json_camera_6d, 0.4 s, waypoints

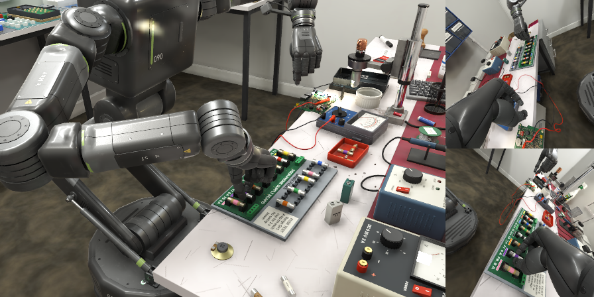R 46 86 783, 1 85 53, 57 -44 69, 0, tips 14 36 124, 16 58 126, 6 44 64, -10 43 57, -22 41 52. L 207 -194 1077, 1 85 52, -1 -52 85, 3, tips 15 -34 125, 16 -59 125, 6 -44 74, -10 -40 66, -21 -39 60. Base. Camera 516, -1 -85 -53
{"right": {"position": [0.046, 0.086, 0.783], "rotation": [-0.820, -0.296, 0.490, 0.573, -0.437, 0.694], "gripper": 0.000, "thumb": [0.014, 0.036, 0.124], "index": [0.016, 0.058, 0.126], "middle": [0.006, 0.044, 0.064], "ring": [-0.010, 0.043, 0.057], "little": [-0.022, 0.041, 0.052]}, "left": {"position": [0.207, -0.194, 1.077], "rotation": [-1.000, 0.009, -0.003, -0.007, -0.524, 0.852], "gripper": 0.003, "thumb": [0.015, -0.034, 0.125], "index": [0.016, -0.059, 0.125], "middle": [0.006, -0.044, 0.074], "ring": [-0.010, -0.040, 0.066], "little": [-0.021, -0.039, 0.060]}, "base": [0.000, 0.000, 0.000]}

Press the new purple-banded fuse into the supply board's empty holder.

{"right": {"position": [0.046, 0.085, 0.782], "rotation": [-0.820, -0.295, 0.491, 0.573, -0.436, 0.694], "gripper": 0.006, "thumb": [0.014, 0.032, 0.124], "index": [0.016, 0.061, 0.125], "middle": [0.006, 0.045, 0.063], "ring": [-0.011, 0.043, 0.057], "little": [-0.022, 0.041, 0.051]}, "left": {"position": [0.207, -0.194, 1.078], "rotation": [-1.000, 0.008, -0.003, -0.007, -0.523, 0.852], "gripper": 0.003, "thumb": [0.015, -0.034, 0.125], "index": [0.015, -0.060, 0.125], "middle": [0.006, -0.043, 0.074], "ring": [-0.010, -0.040, 0.066], "little": [-0.021, -0.039, 0.060]}, "base": [0.000, 0.000, 0.000]}
